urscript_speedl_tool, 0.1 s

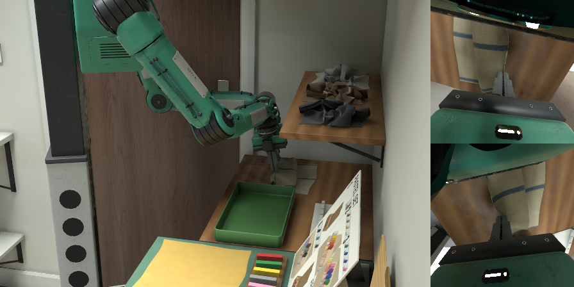R 196 777 1826, 20 98 -5, 94 -21 -26, 2. L 212 787 1933, 21 98 -6, -94 22 25, 2. Base. Camera 1629, 0 35 94, 100 1 0

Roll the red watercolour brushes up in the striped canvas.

speedl(in_tool([0.002, -0.066, -0.012, 0.00, 0.00, -0.04]), a=5) # right
rq_move(255) # right
speedl(in_tool([-0.007, 0.063, -0.014, 0.00, -0.01, -0.05]), a=5) # left
rq_move(254) # left
set_base([0.000, 0.000, 0.00])
